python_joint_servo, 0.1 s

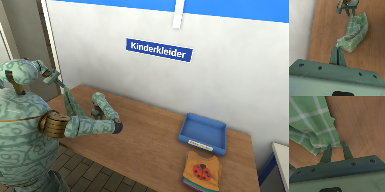R joints 74 37 -67 106 118 -127 32, 480 -164 829, -7 2 -100, 97 -24 -7, 32. L joints 121 61 -87 130 116 -72 -9, 466 136 1062, 39 -50 -77, -87 7 -49, 2. Torso joints 234. Base. Camera -298 -842 1665, 80 33 -51, 41 -91 6
right.servo_j([1.290, 0.641, -1.161, 1.844, 2.068, -2.221, 0.558])
right.gripper.move(0.032)
left.servo_j([2.115, 1.057, -1.518, 2.268, 2.026, -1.263, -0.150])
left.gripper.move(0.002)
torso.move(0.234)
base.move(0.000, 0.000, 0.000)

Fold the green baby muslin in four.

right.servo_j([1.268, 0.643, -1.154, 1.838, 2.042, -2.210, 0.538])
left.servo_j([2.115, 1.056, -1.518, 2.267, 2.027, -1.263, -0.150])
left.gripper.move(0.000)
